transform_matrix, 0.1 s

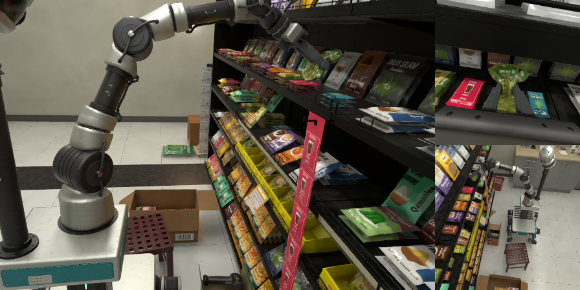R 145 -691 1226, 0 -83 -56, -100 0 0, 33. Camera -768 -196 1311, 92 -19 -35, -18 -98 6
matrix: -0.001 -1.000 -0.005 0.145 -0.560 0.005 -0.828 -0.691 0.828 0.002 -0.560 1.226; gripper: 0.033

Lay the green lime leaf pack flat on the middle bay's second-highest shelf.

matrix: -0.002 -1.000 -0.004 0.144 -0.599 0.005 -0.801 -0.710 0.801 0.001 -0.599 1.197; gripper: 0.032
